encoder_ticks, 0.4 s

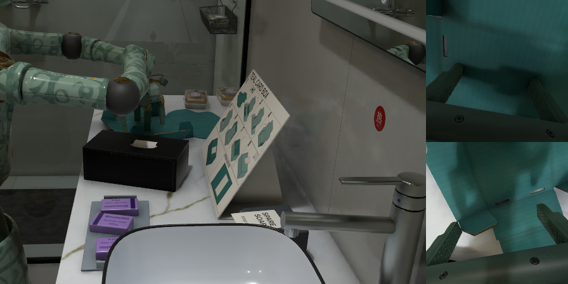R joints 99 33 -82 103 117 -114 18, 540 -127 66, 12 0 -99, 99 -3 12, 110. L joints 98 10 -88 70 117 -106 93, 592 30 15, 1 0 -100, -2 -100 0, 95. Torso joints 197. Base. Camera -16 -1657 658, 43 82 -37, 89 -45 5
3171,2419,1113,3219,3376,751,2258,110,3163,2156,1043,2839,3377,837,3101,95,197,0,0,2048

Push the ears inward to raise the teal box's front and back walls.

3164,2398,1142,3156,3286,771,2193,110,3151,2149,1038,2826,3367,841,3089,96,196,0,0,2048
